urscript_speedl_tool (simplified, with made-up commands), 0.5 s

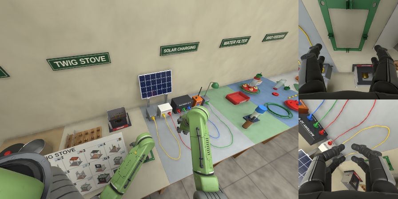R 206 592 399, 0 91 42, -25 41 -88, 15, tips 18 -16 146, 18 16 146, -18 15 147, -18 -16 147. L -52 741 347, -13 91 39, -95 0 -31, 126, tips 18 74 147, 18 -74 147, -18 -74 147, -18 74 147. Base. Camera 813, 0 67 74, 100 0 0

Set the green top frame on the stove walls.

right: speedl(in_tool([0.000, 0.000, 0.000, 0.00, 0.00, 0.00]), a=5)
right: rq_move(224)
right: set_thumb([0.000, 0.000, 0.000])
right: set_index([0.000, 0.000, 0.000])
right: set_middle([0.000, 0.000, 0.000])
right: set_ring([0.000, 0.000, 0.000])
left: speedl(in_tool([0.002, 0.001, 0.005, 0.00, 0.00, 0.00]), a=5)
left: rq_move(0)
left: set_thumb([0.000, 0.000, 0.000])
left: set_index([0.000, 0.000, 0.000])
left: set_middle([0.000, 0.000, 0.000])
left: set_ring([0.000, 0.000, 0.000])
set_base([0.000, 0.000, 0.000])
